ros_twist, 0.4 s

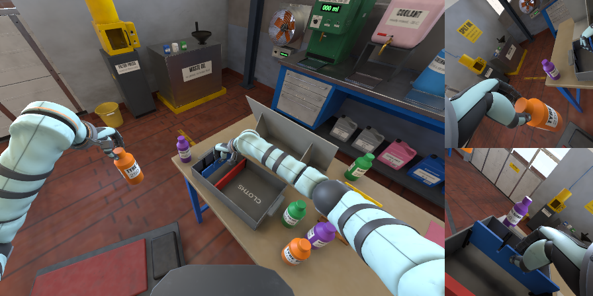R 554 19 934, -4 17 -98, 69 72 10, 0, tips 13 33 103, 18 43 105, 4 43 105. L 421 311 1132, 0 0 -100, -100 -9 0, 21, tips 12 -23 105, 18 -58 105, 4 -55 104. Base. Head 0 45. Camera 87 2 1503, 69 0 -72, 0 -100 0

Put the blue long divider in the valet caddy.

right_twist: {linear: {x: 0.001, y: 0.001, z: -0.025}, angular: {x: 0.00, y: 0.00, z: 0.00}}
right_gripper: {position: 0.000}
right_thumb: {thumb_x: 0.000, thumb_y: 0.000, thumb_z: 0.000}
right_index: {index_x: 0.000, index_y: 0.000, index_z: 0.000}
right_middle: {middle_x: 0.000, middle_y: 0.000, middle_z: 0.000}
left_twist: {linear: {x: 0.000, y: 0.000, z: 0.000}, angular: {x: 0.00, y: 0.00, z: 0.00}}
left_gripper: {position: 0.006}
left_thumb: {thumb_x: -0.003, thumb_y: 0.002, thumb_z: 0.000}
left_index: {index_x: 0.000, index_y: -0.003, index_z: 0.000}
left_middle: {middle_x: 0.000, middle_y: 0.000, middle_z: 0.000}
cmd_vel: {linear: {x: 0.000, y: 0.000}, angular: {z: 0.000}}
head: {pan: 0.00, tilt: 0.00}
